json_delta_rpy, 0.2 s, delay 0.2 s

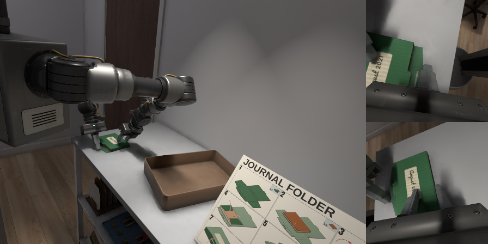R 513 -89 31, 8 58 -81, 93 -34 -16, 40. L 392 -33 15, -18 -47 -86, -94 35 0, 0. Base. Camera -329 -741 561, 87 34 -35, 41 -90 14

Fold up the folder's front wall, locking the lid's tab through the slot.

{"right": {"grip": 0.35}, "left": {"position": {"x": 0.7, "y": -0.3, "z": 2.7}}}
